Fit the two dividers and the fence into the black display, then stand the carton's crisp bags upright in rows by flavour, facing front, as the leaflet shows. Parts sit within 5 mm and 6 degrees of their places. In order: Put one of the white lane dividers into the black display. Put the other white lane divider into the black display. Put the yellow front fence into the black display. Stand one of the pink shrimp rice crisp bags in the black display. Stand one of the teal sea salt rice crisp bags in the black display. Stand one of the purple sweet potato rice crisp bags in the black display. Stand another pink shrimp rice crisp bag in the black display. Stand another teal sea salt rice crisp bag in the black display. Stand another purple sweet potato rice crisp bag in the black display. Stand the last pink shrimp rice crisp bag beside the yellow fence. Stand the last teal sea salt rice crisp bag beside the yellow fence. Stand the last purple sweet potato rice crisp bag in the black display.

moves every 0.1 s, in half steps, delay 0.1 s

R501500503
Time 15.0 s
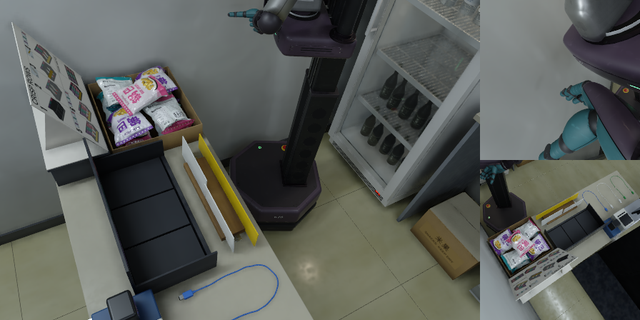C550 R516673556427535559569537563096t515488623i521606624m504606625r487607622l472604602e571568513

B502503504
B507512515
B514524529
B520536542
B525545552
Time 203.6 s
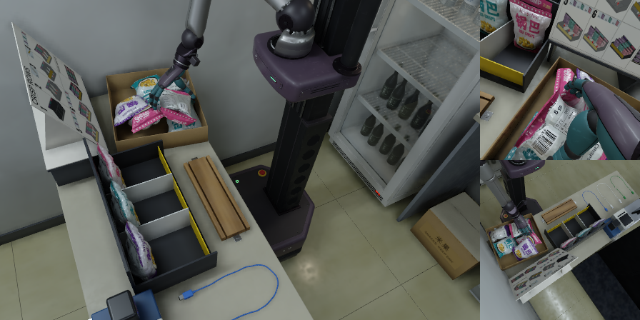C550 R458731501518596477408508462096t515474615i521620615m504621616r487621613l472616593e491598550

hold
Rr500501499
hold
hold
Rr500500499
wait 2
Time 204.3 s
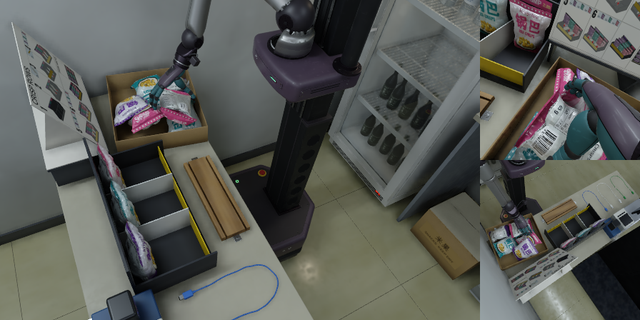C550 R458731501518596477408508462096t515474615i521620615m504621616r488621613l472616593e491598550

hold
Rr500501500
hold
hold
hold
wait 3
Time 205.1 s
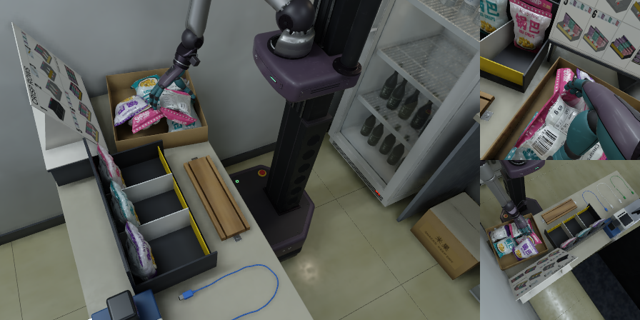C550 R458731501518596477408508462096t515474615i521620615m504621616r488621613l472616593e491598550

hold
hold
Rr500500501
hold
hold
hold
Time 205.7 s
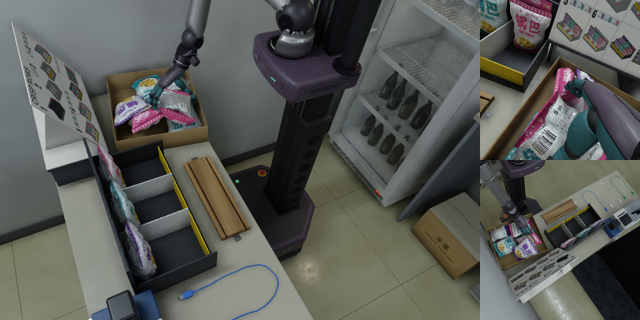C550 R458731501518596477408508462096t515474615i521620615m504621616r488621614l472616593e491598550

hold
Rr499500499
hold
hold
Rr500501499
hold
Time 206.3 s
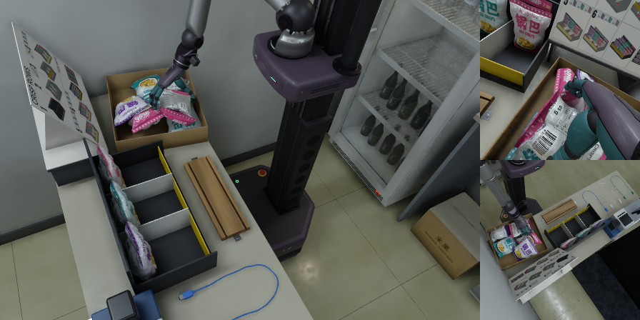C550 R458731501518596477408508462096t515474615i521620615m504621616r487620613l472616593e491598550

hold
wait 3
Rr500501500
hold
hold
hold
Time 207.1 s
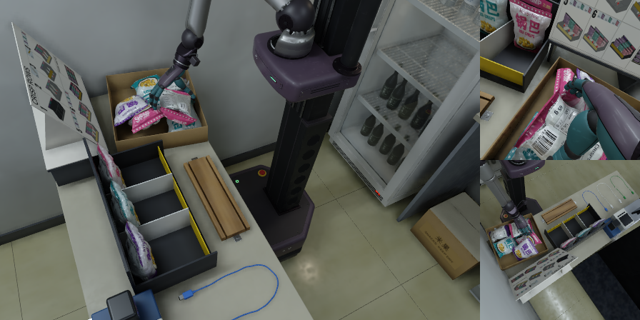C550 R458731501518596477408508462096t515474615i521620615m504621616r488621613l472616593e491598550

hold
hold
hold
hold
hold
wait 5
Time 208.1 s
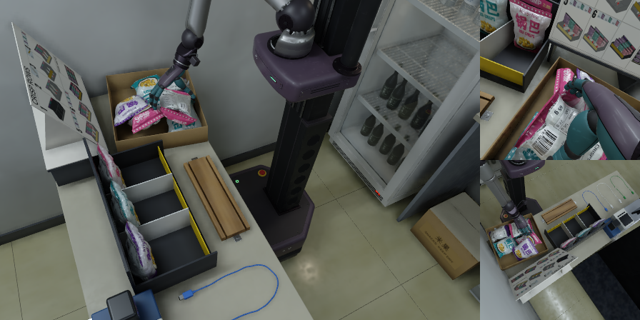C550 R458731501518596477408508462096t515474615i521620615m504621616r488621613l472616593e491598550

hold
hold
Rr500500499
hold
hold
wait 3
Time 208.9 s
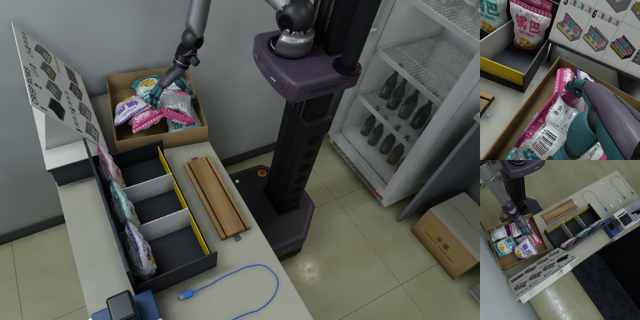C550 R458731501518596477408508462096t515474615i521620615m504621616r488621612l472616593e491598550

Rr499500500
hold
Rr500501501
hold
hold
hold
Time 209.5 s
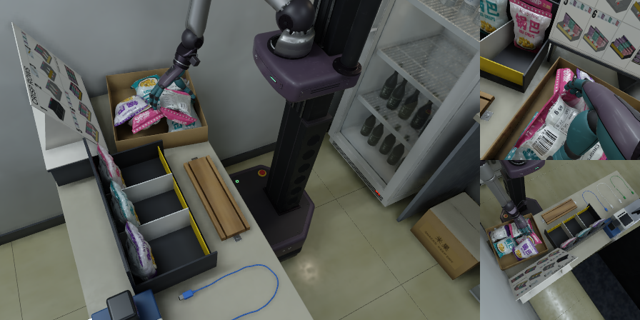C550 R458731501518596477408508462096t515474615i521620615m504621616r488621613l472616593e491598550

hold
hold
hold
Rr499500499
hold
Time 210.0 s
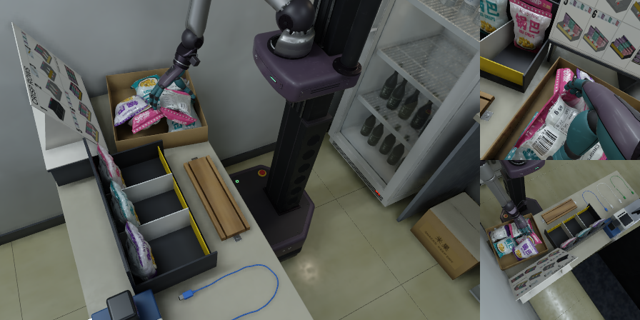C550 R458731501518596477408508462096t515474615i521620615m504621616r488621613l472616593e491598550

hold
hold
hold
hold
Rr500501499
hold
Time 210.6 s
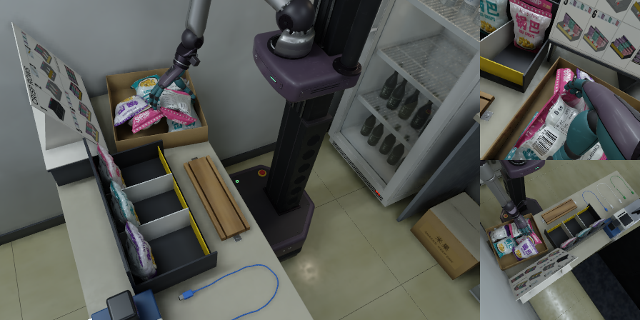C550 R458731501518596477408508462096t515474615i521620615m504621616r487621613l472616593e491598550

hold
Rr500501500
hold
hold
hold
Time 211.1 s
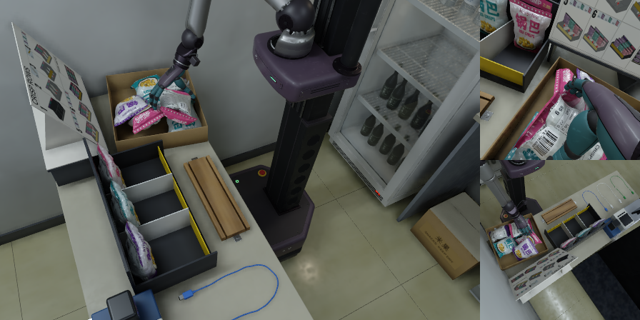C550 R458731501518596477408508462096t515474615i521620615m504621616r487621613l472616593e491598550

hold
Rm500499500
Rr501500500
hold
hold
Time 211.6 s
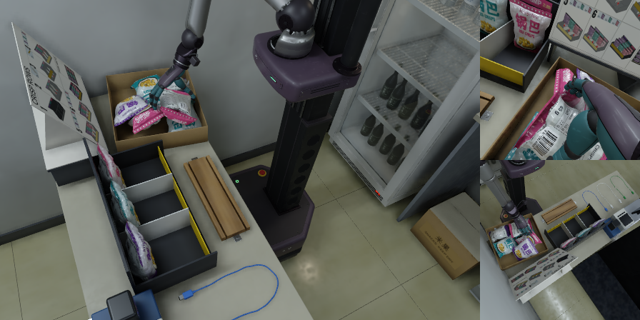C550 R458731501518596477408508462096t515474615i521620615m504620616r488621613l472616593e491598550

hold
Rr499500500
hold
hold
hold
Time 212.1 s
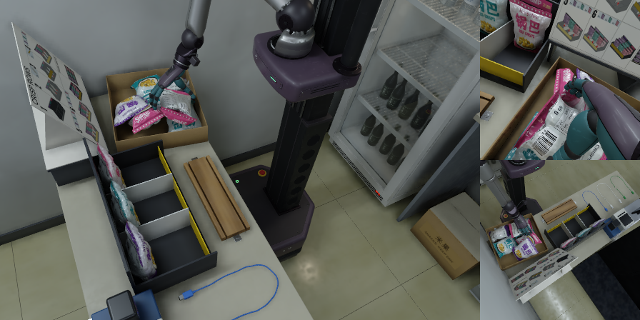C550 R458731501518596477408508462096t515474615i521620615m504620616r488621613l472616593e491598550

hold
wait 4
Rr500501499
hold
hold
hold
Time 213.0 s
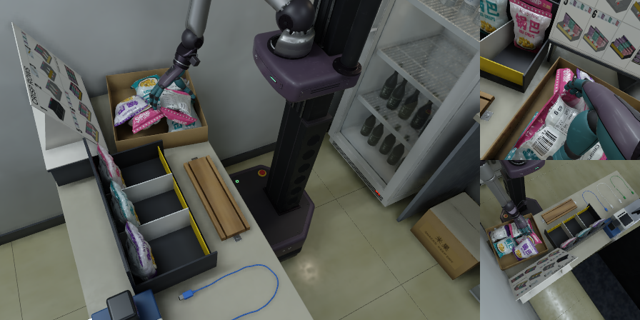C550 R458731501518596477408508462096t515474615i521620615m504620616r488621613l472616593e491598550

hold
hold
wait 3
R505488507495502507500r499501500
R508482514488506512500
R510488522478510518500
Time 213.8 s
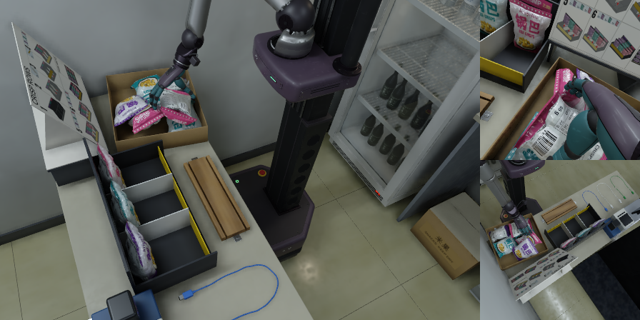C550 R458731501517596476408507462096t515474615i521620615m504620616r488621612l472616593e492598551

R513504527473514524500e528548568
R515518529468514529500e528572578
R515522531468516531500r500500501e534586581
R515524531468516531500t500501500e544594583
R515524529468516529500m500500501r501500500
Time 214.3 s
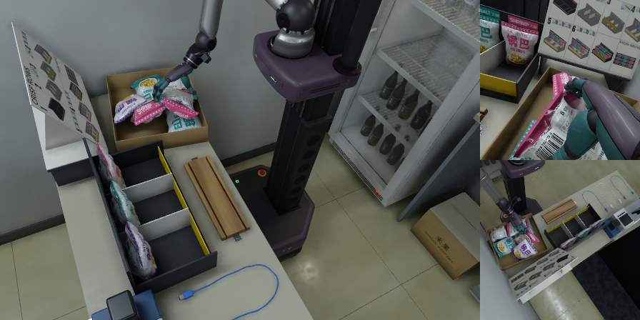C550 R460732506498590457405485471096t515474615i521620615m504620616r487621613l472616593e498608565

R510532522471512523500
R501540516478510518500i500499500
R493548507486506512500r500501499
R486552499
R483550495m500500499r499502499
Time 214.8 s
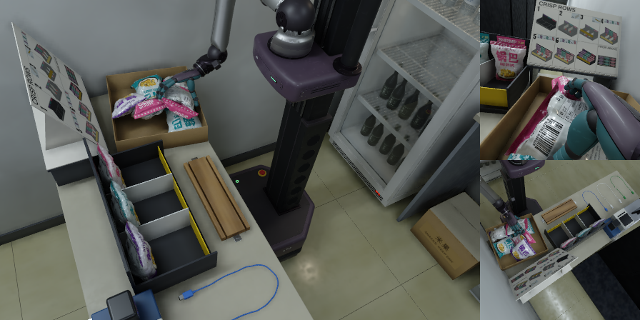C550 R460738510481580443407466484096t515475615i521619615m504620617r488620614l472616593e505628576

R483544493
R489530496r499502499
Rt499499500m499501500
R498504500
Rt499502502i500496503m499495504r499495504l500494505
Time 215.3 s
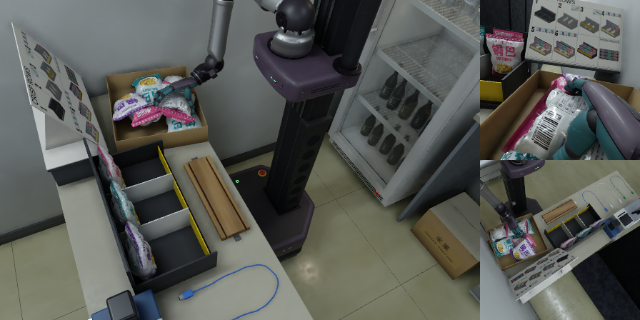C550 R457747509479578441408464485096t515474615i521619615m504620616r488620613l472616593e502636575

Rt500512507i500490507m500488508r499488508l500489509
Ri500490507m500488508r499488507l500489508
Rt500511505i500489506m500488505r500487505l500488508
Rt500510504i500488504m500487502r500487502l500490505
Rt499515504i500488503m500488501l500493504
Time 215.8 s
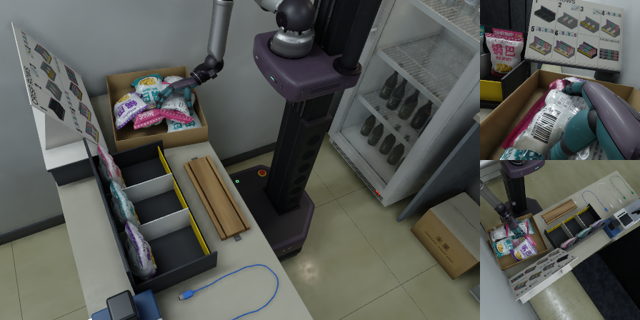C550 R457747509479578442408464485096t516483621i521609623m504608625r488607621l472604602e502636575

Rt499511503m500487500r499488500
Rt500510502i500492501m500495500r499496500
Rt500495498m500495500r499496500l500497501
Ri500494500m500497500r499496500l500496502
Ri500495500
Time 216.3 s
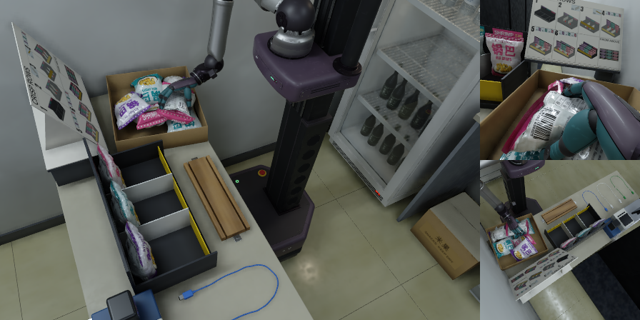C550 R457747509479578442408464485089t516490623i521596625m504594625r488595622l472597606e502636575

Rt499501501i500499500m499500500r499494500l500495502
Rt499507503i500498501m500499500l501494502
Rt500513504i500495501m500497500r500496500
hold
R502498500t500511503r500497500l500498501
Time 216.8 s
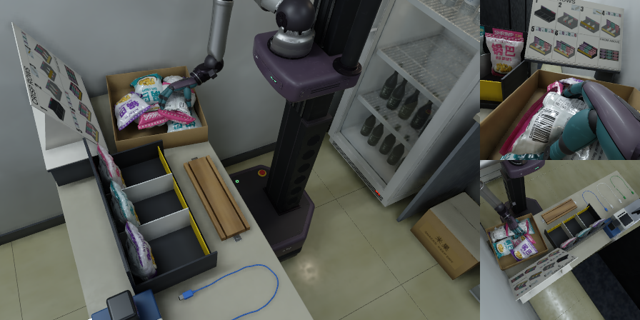C550 R456747509479578442408464485092t515485622i521594626m504592625r488590622l472592608e502636575

Rt499511503i500493500m500495500r500494500l500495501
R504496499l500494501
R504496499
Rt500508502i500496500m500497500r499496500l500497500
R502496500i500496500
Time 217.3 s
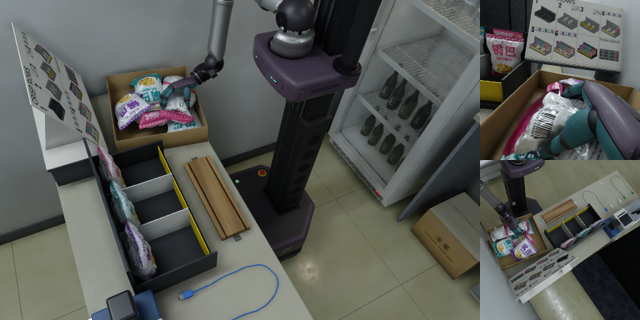C550 R457746509479578442408464485076t515495625i521587626m504586625r488586622l473586609e502636575

Rl500498500
Ri500496500r500496500l500498500
Rt499507501m500498499
hold
Rm500498500
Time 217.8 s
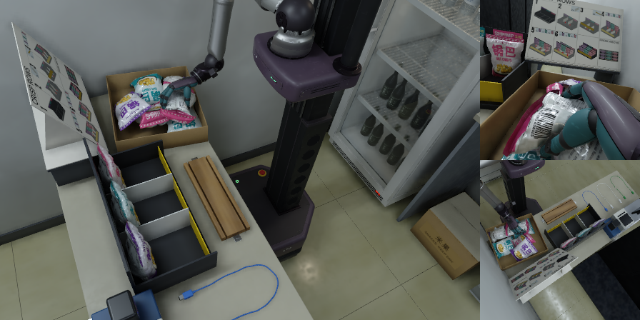C550 R457746509479578442408464485073t516497626i521585626m504585625r488584622l473585609e502635575

Rt500507501i500496500m500498500r500497500l500498500
hold
Rt500507501m500498500r500496500l500497500
Rt500507501i500496500m500498500
hold
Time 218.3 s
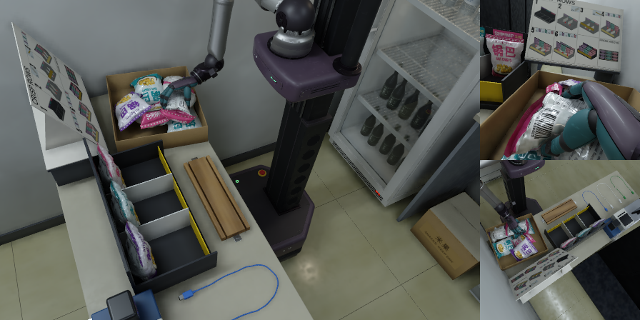C550 R457746509479578442408464485070t515499626i521584626m504583625r488583622l473583609e502635575

Rm500498500
R506484501t500507501r500496499l500498501
R509462504e515468507
R513442504m500498500e524448511
R517432505t500507500i500497499l500498500e523434506
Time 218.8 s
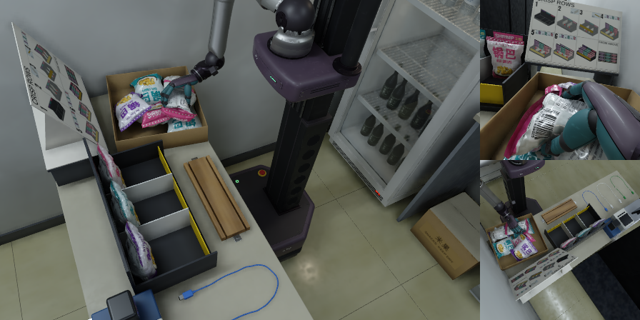C550 R457742510479578442408464485068t516499626i521583626m504582625r488581622l473582609e503633576

R515436507e520436502
R513444506l500498500e518444499
R509460504t499505500m500498500r500496500l500497500
Rt499503500r500495500
Rt499502500
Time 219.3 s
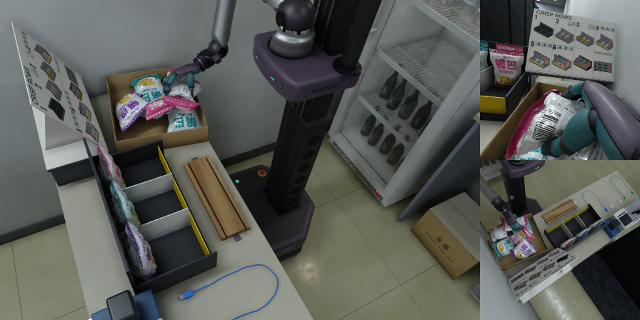C550 R460731511479578442408464485066t516500625i521581625m504580625r488580622l472580609e507621576

Rt500502500i500499500l500498500
Rt500502500
hold
Rr500497500
hold
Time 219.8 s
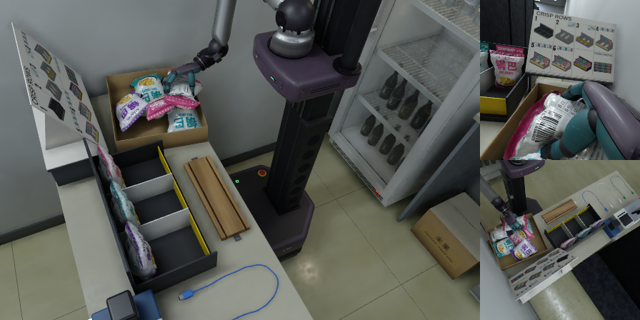C550 R460731511479578441408464485070t516496624i521581625m504580625r488578622l472579609e508620576

Rt500504501
hold
hold
hold
Ri500500501
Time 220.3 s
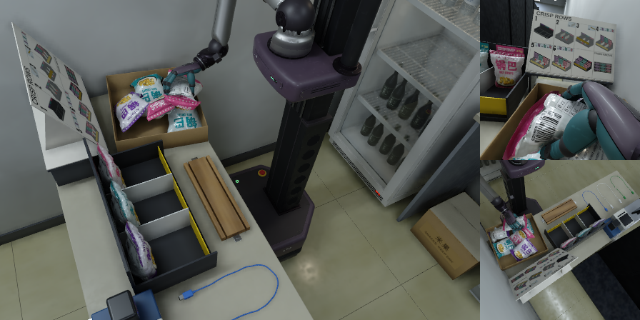C550 R460731511479578441408464485070t516495624i521581625m504580625r487578622l472579609e508620576

hold
Rt499504500
hold
hold
hold
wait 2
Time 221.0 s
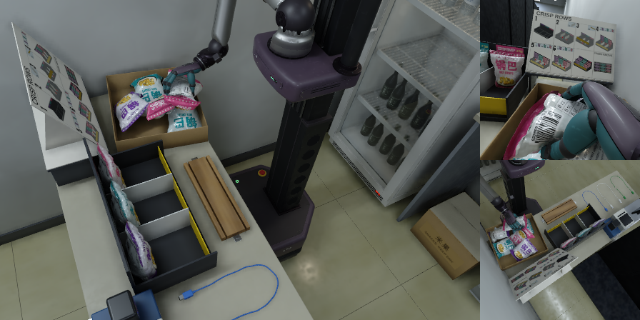C550 R460731511479578441408464485070t515496624i521582626m504580625r487578622l472579609e508620576

hold
hold
hold
hold
hold
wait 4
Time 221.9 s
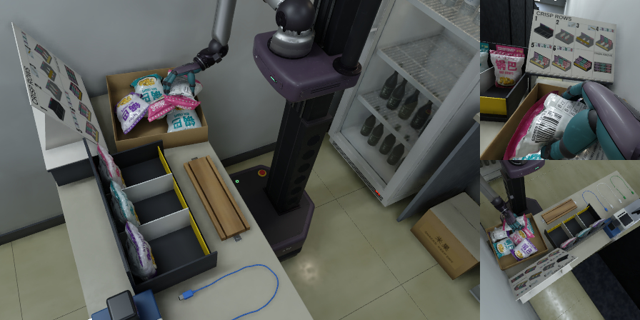C550 R460731511479578441408464485070t515496624i521582626m504580625r487578622l472579609e508620576

hold
hold
hold
hold
hold
